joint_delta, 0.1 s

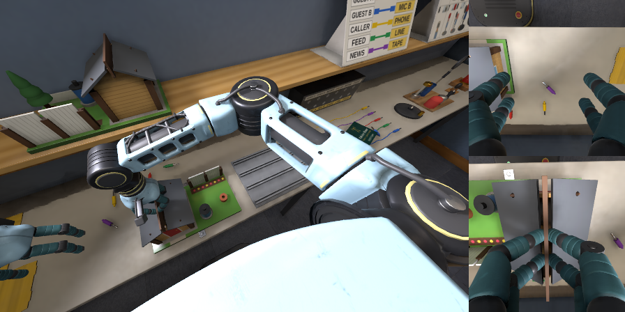R joints 90 -4 -99 88 90 -80 2, 365 116 933, 0 1 -100, 2 100 1, 0, tips 19 -8 130, 19 6 131, -19 7 131, -19 -8 130. L joints 123 95 -120 136 90 -93 -49, 326 331 992, 0 0 -100, 1 100 0, 88, tips 18 52 131, 19 -52 131, -19 -52 131, -19 52 131. Torso joints 719. Base. Head -26 54. Camera 118 -29 1409, 52 -26 -81, -44 -90 0

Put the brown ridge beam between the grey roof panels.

R488500497499488503501500t500520489i500468478m500468476r500533477 L496500496500495505500501t500499500i500500500m500500500r500500500 T503 B500500500
